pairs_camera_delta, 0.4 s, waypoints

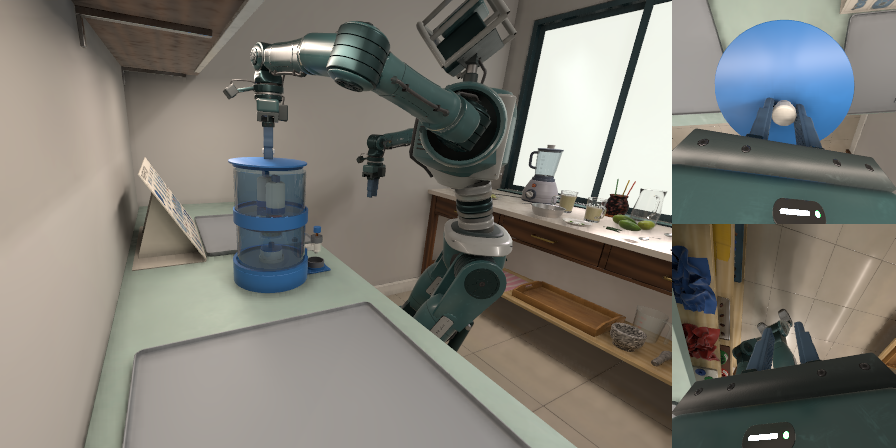R 150 -125 1351, -5 96 28, 58 -20 79, 29. L -163 -171 788, -6 96 28, -17 -29 94, 29. Base. Camera 407, 6 -96 -28

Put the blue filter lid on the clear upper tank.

R: position x=+0 y=+0 z=+0 | L: position x=+1 y=-6 z=+18 rotation rx=+0.2 ry=+0.0 rz=+0.1 grip=-29 | base forward=+0 left=+0 turn_left=+0.0
